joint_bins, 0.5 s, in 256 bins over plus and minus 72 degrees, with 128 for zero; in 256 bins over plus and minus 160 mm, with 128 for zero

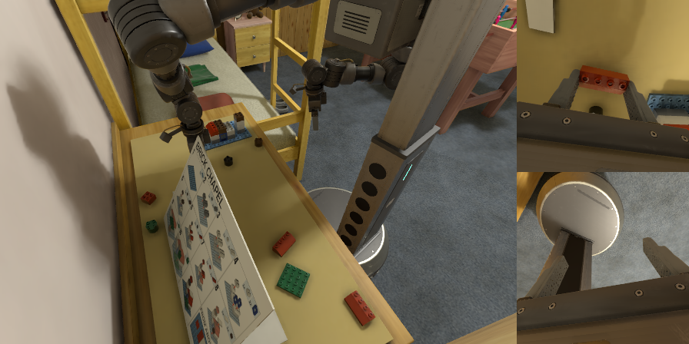R joints -2 -4 -53 97 -9 -110 20, 230 16 21, -11 -14 -98, 67 -74 3, 110. L joints 56 78 -107 103 -41 -16 -5, 288 534 55, 0 0 -100, 91 -41 0, 62. Torso joints 857. Base. Camera -339 788 665, 54 -43 -72, -64 -77 -1

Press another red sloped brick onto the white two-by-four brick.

128 128 128 128 128 128 128 255 143 116 135 147 99 120 171 122 127 128 128 128
